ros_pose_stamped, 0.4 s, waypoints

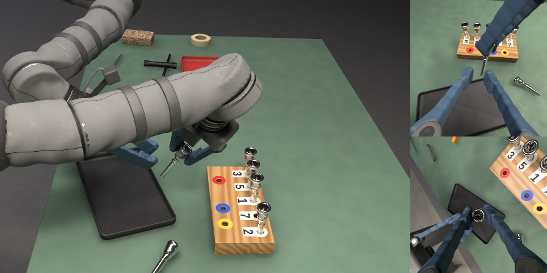R 598 -30 152, -31 48 -82, 81 -31 -49, 21. L 527 -30 132, 73 23 -64, 19 -97 -13, 23. Camera 720 -810 708, -9 83 -55, 99 15 6
right_pose: {position: {x: 0.5978, y: -0.0297, z: 0.1524}, orientation: {x: -0.810, y: -0.505, z: 0.006, w: 0.299}}
right_gripper: {position: 0.0212}
left_pose: {position: {x: 0.5268, y: -0.0300, z: 0.1316}, orientation: {x: -0.904, y: -0.060, z: -0.412, w: 0.100}}
left_gripper: {position: 0.0232}

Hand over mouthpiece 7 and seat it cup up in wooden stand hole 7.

right_pose: {position: {x: 0.6931, y: -0.0410, z: 0.1448}, orientation: {x: -0.797, y: -0.550, z: -0.133, w: 0.209}}
right_gripper: {position: 0.0003}
left_pose: {position: {x: 0.5115, y: -0.0049, z: 0.1614}, orientation: {x: -0.903, y: -0.059, z: -0.412, w: 0.106}}
